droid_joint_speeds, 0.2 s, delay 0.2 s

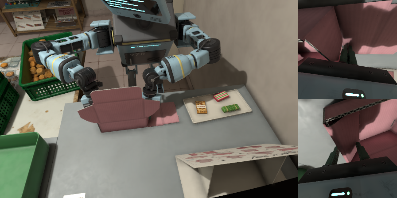R joints 143 59 -103 112 88 -67 56, 565 -259 60, 40 19 -90, -1 98 20, 53. L joints 138 10 -103 93 80 -69 70, 569 -38 20, 41 -12 -91, 29 96 0, 3. Torso joints 302. Base. Camera 1121 -85 808, -64 6 -76, 12 99 -2

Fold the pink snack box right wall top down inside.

[0.13, -0.33, -0.25, 0.04, -0.37, -0.36, 0.20, 0.52, 0.00, 0.00, 0.00, 0.00, 0.00, 0.00, 0.00, 0.95, -0.001, 0.000, 0.000, 0.00]
